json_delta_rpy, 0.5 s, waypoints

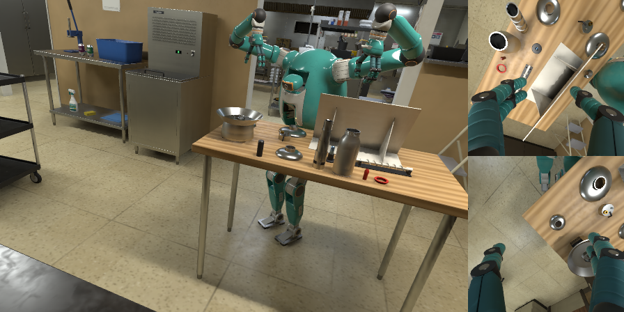R 356 -106 1177, 0 1 -100, 0 100 1, 126, tips 0 -75 146, 12 74 147, -12 74 147. L 253 508 1209, -3 -12 -99, -35 -93 12, 68, tips 0 47 146, 12 -38 147, -12 -38 147. Base. Camera 1361 1251 1336, -52 -75 -40, -84 53 10

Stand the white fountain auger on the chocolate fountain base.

{"right": {"position": {"x": 0.0, "y": -0.1, "z": 0.2}}, "left": {"position": {"x": -42.3, "y": 102.2, "z": -69.8}, "rotation": {"roll": -3.4, "pitch": 0.9, "yaw": -12.6}, "grip": 0.44, "thumb": {"thumb_x": 0.0, "thumb_y": -10.2, "thumb_z": 0.0}, "index": {"index_x": 0.0, "index_y": 3.0, "index_z": 0.0}, "middle": {"middle_x": 0.0, "middle_y": 3.0, "middle_z": 0.0}}, "base": {"forward": 0.0, "left": -0.1, "turn_left": 0.0}}
